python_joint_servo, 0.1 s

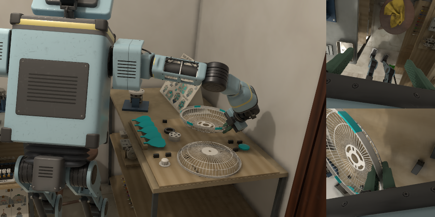R joints 112 101 -130 64 155 -59 -20, 269 -701 56, 46 39 -80, -61 -52 -60, 10. L joints 91 43 -55 112 82 -114 78, 460 221 242, 0 0 -100, 26 -97 0, 110. Torso joints 438. Base. Camera -1245 -388 754, 93 0 -37, 2 -100 7
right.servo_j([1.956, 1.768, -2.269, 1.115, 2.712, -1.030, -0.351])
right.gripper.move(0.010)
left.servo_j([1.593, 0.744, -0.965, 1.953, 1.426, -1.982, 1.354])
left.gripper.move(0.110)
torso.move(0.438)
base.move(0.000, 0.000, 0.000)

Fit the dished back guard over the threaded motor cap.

right.servo_j([1.909, 1.843, -2.081, 1.192, 2.584, -1.086, -0.237])
right.gripper.move(0.000)
